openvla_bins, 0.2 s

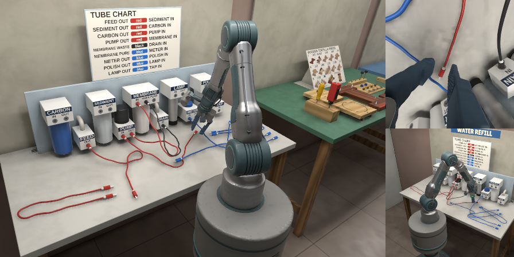R 10 -3 1517, -33 66 67, -87 -48 4, 32. Base. Camera 796, 6 -87 -49

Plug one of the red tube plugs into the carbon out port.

120 133 141 125 144 133 91 128 128 128
